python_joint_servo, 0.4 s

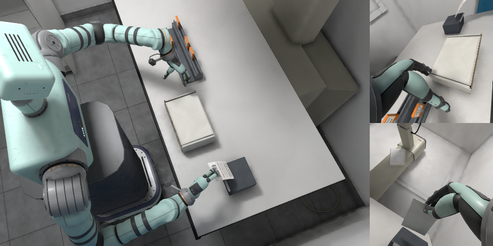R joints -13 23 0 114 111 -12 -70, 446 -271 185, 80 34 -50, 53 0 85, 0, tips 13 34 104, 18 44 105, 3 46 105. L joints 33 42 -28 105 89 -91 40, 447 152 158, -26 -13 -96, -81 58 14, 81, tips 12 7 104, 17 -86 105, 4 -86 106. Torso joints 334. Base. Camera 279 -446 1217, 12 35 -93, 94 -34 -1
right.servo_j([-0.220, 0.397, 0.008, 1.986, 1.930, -0.216, -1.218])
right.gripper.move(0.000)
right.move_thumb(0.013, 0.034, 0.104)
right.move_index(0.018, 0.044, 0.105)
right.move_middle(0.003, 0.046, 0.105)
left.servo_j([0.570, 0.728, -0.486, 1.836, 1.549, -1.587, 0.699])
left.gripper.move(0.081)
left.move_thumb(0.012, 0.007, 0.104)
left.move_index(0.017, -0.086, 0.105)
left.move_middle(0.004, -0.086, 0.106)
torso.move(0.334)
base.move(0.000, 0.000, 0.000)

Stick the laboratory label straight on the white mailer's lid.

right.servo_j([-0.103, 0.575, -0.418, 2.068, 1.835, 0.332, -1.395])
right.move_thumb(0.013, 0.036, 0.103)
right.move_middle(0.003, 0.046, 0.104)
left.servo_j([0.569, 0.729, -0.486, 1.836, 1.549, -1.587, 0.698])
left.move_middle(0.004, -0.086, 0.105)
